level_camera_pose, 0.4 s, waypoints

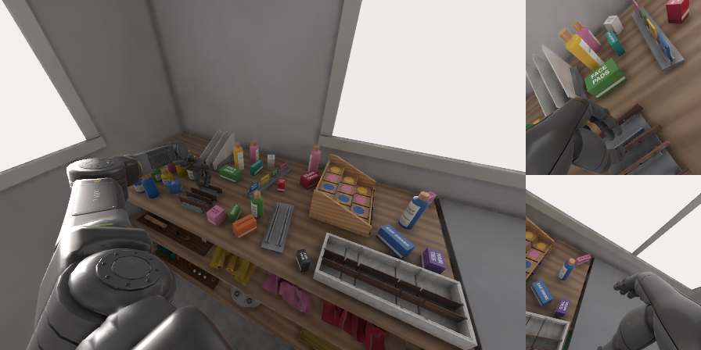R 507 194 227, 0 100 0, 67 0 74, 96, tips 15 -12 123, 21 106 124, 4 106 125, -13 107 122, -28 104 102. L -274 561 678, -6 99 -13, -46 -14 -88, 14, tips 15 -32 125, 23 -62 126, 7 -61 125, -10 -40 66, -21 -39 60. Base. Head 42 36. Camera 642, -1 60 80, 100 1 0
R627548307500600500567500574096t500500500i500500500m500500500r500500500l500500500 L432640419494599487454486412014t500500500i500500500m500500500r500500500l500500500 B500500500 E500500

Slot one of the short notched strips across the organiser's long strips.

L432649419497600494451493413014r500500499
